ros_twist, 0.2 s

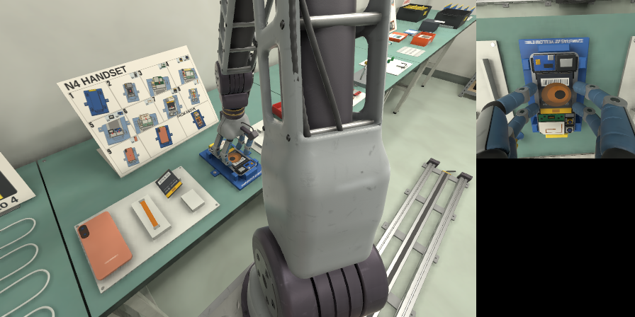R 663 -190 51, 1 0 -100, 0 100 0, 54, tips 18 -35 147, 18 35 147, -18 35 147, -18 -35 147. Camera 288 135 519, 53 -48 -70, -67 -74 0

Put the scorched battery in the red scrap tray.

twist: {linear: {x: 0.000, y: 0.001, z: -0.023}, angular: {x: 0.00, y: 0.00, z: 0.00}}
gripper: {position: 0.055}
thumb: {thumb_x: 0.000, thumb_y: 0.000, thumb_z: 0.000}
index: {index_x: 0.000, index_y: 0.000, index_z: 0.000}
middle: {middle_x: 0.000, middle_y: 0.000, middle_z: 0.000}
ring: {ring_x: 0.000, ring_y: 0.000, ring_z: 0.000}
